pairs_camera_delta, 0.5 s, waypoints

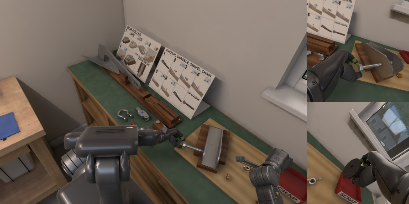R 522 255 873, 49 45 75, 55 -82 13, 29, tips 16 16 124, 15 74 125, 6 45 63, -10 43 56, -22 42 51. L 148 213 1023, 70 67 24, -37 63 -68, 9, tips 15 -30 124, 15 -64 126, 7 -45 63, -10 -43 56, -22 -42 51. Base. Camera 941, 1 -73 -69

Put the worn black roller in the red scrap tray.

R: position x=+121 y=+33 z=-2 rotation rx=-1.3 ry=+5.7 rz=+6.6 grip=-15 thumb thumb_x=+1 thumb_y=+21 thumb_z=-4 index index_x=+3 index_y=-20 index_z=-5 middle middle_x=+0 middle_y=-1 middle_z=+0 ring ring_x=+0 ring_y=-1 ring_z=+0 little little_x=+0 little_y=+0 little_z=+0 | L: position x=+0 y=+0 z=+0 grip=-9 thumb thumb_x=+2 thumb_y=-15 thumb_z=-4 index index_x=+2 index_y=+14 index_z=-4 middle middle_x=+0 middle_y=+0 middle_z=+0 ring ring_x=+0 ring_y=+0 ring_z=+0 little little_x=+0 little_y=+0 little_z=+0 | base forward=+0 left=+0 turn_left=+0.0
